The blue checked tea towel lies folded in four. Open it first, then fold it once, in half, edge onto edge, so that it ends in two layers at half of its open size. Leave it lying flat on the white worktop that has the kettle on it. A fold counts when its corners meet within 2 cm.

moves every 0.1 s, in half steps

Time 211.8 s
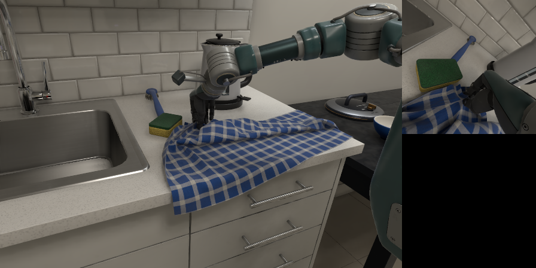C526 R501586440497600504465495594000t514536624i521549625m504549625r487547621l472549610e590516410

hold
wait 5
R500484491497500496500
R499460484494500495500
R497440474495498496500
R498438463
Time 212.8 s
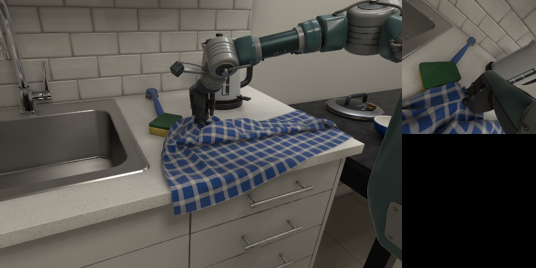C526 R501580438500600501465499594000t514536625i521549625m504549625r487547621l472549610e591512409

R498440459498496499500
R498444459
R498450463500496500500
R498460468
R499476479
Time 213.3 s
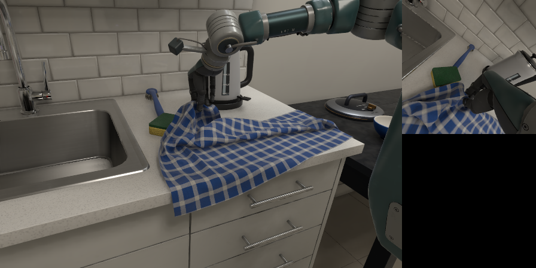C526 R500567429500600501462499593000t514536625i521549625m504549625r487547621l472549610e592504408

hold
R499498497
hold
hold
hold
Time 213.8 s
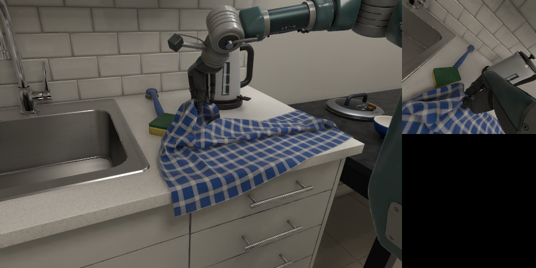C526 R500566428500600501462499593000t514536625i521549625m504549625r487547621l472549610e592503408

R495486469
R489474441501502498500
R485464421501504498500
R487466418
R491472418500504500500
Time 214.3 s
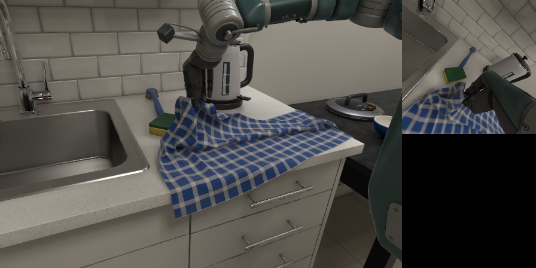C526 R497559413500600501464499593000t514536625i521549625m504549625r487547621l472549610e588498405

R495482415500504500500
R499496415500506500500
R506508414500508500500
R512524419501508498500
R516536426501506498500
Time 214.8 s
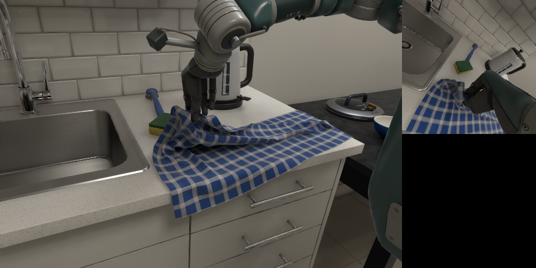C526 R498561392500600501470499595000t514536625i521549625m504549625r487547621l472549610e581495400

R517548437500506500500
R517550446500506500500
R516546457
R513538464
R508522479500502500500
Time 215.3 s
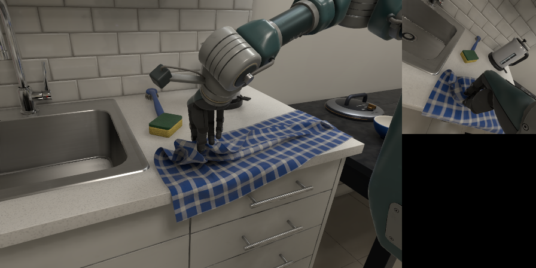C526 R502572381500600501473499596000t514536625i521549625m504549625r487547621l472549610e575498399

hold
R501500498
hold
hold
hold
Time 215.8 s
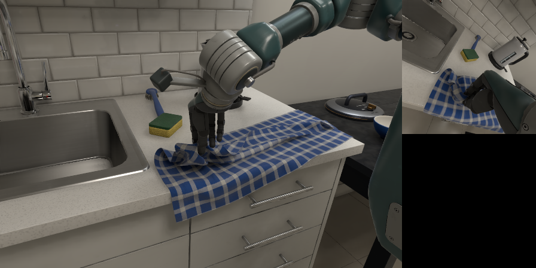C526 R502572381500600501474499597000t514536625i521549625m504549625r487547621l472549610e575499398

hold
hold
hold
hold
hold
hold
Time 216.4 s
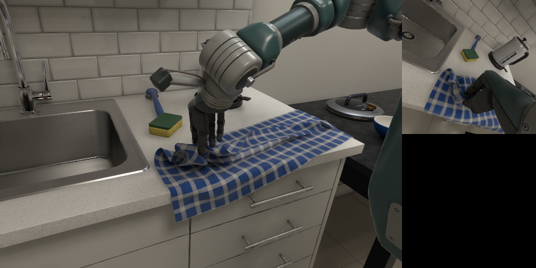C526 R502572381500600501474499597000t514536625i521549625m504549625r487547621l472549610e575499398

hold
hold
R497506483e492518503
R497510470e483536503
R496514462e479548503
R495512464e480550504
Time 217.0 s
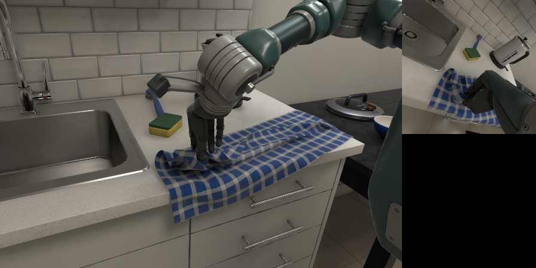C526 R501574377500600501474499597000t514536625i521549625m504549625r487547621l472549610e572504399

R495512464e478550500
R495512464e480548499
R498508477e487532498
hold
hold
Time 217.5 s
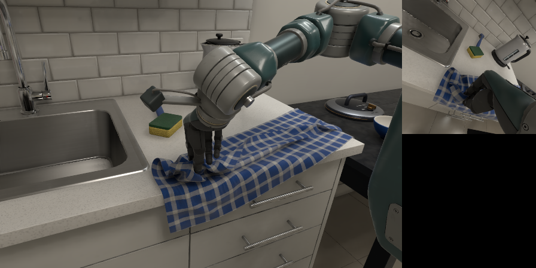C526 R500577370501600501474499597000t514536625i521549625m504549625r487547621l472549610e568513399

hold
hold
hold
hold
R501500498
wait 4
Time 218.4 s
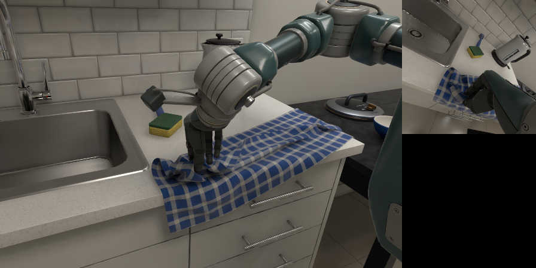C526 R500577370501600501474499597000t514536625i521549625m504549625r487547621l472549610e568513399

hold
R499494524e517516515
R496490549
R496494567
R498504568
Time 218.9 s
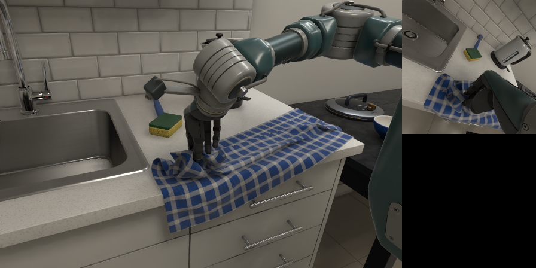C526 R500575379501600501474499597000t514536625i521549625m504549625r487547621l472549610e572515402

R498514564
R500524555
R500532538
R500536522
R499526506
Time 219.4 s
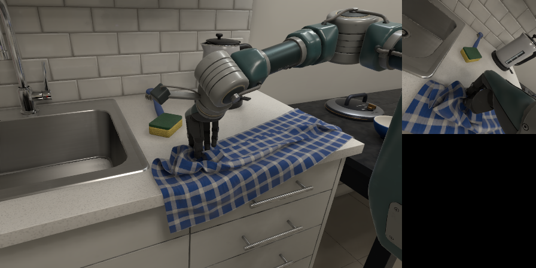C526 R500583392501600501474499596000t514536624i521549625m504549625r487547621l472549610e578518405

R500510500
hold
hold
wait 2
R499504497
R499508497
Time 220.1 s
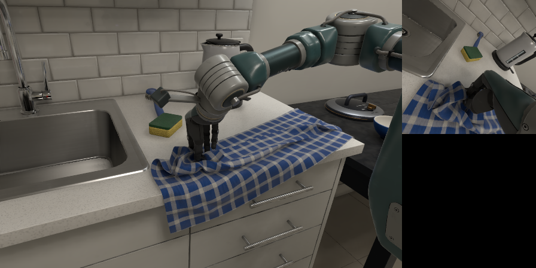C526 R500583392501600501474499596000t514536624i521549625m504549625r487547621l472549610e578519405

R499512497
R501512498
R501512498
R501512498
R499514497
